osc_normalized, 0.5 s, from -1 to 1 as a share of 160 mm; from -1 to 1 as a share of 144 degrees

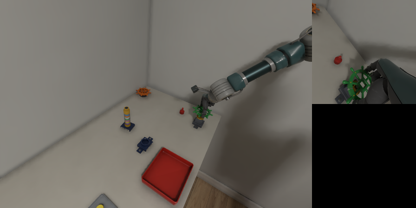R 242 -591 100, 1 0 -100, -12 -99 0, 52, tips 15 4 125, 15 97 126, 6 45 62, -10 43 56, -22 42 51. Base. Camera 490 15 567, 1 -80 -60, -100 -6 7

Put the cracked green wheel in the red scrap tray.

[0.143, 0.255, 0.056, 0.000, 0.000, 0.022, 0.22, 0.000, 0.000, 0.000, 0.000, 0.000, 0.000, 0.000, 0.000, 0.000, 0.000, 0.000, 0.000, 0.000, 0.000, 0.000, 0.000, 0.000, 0.000]
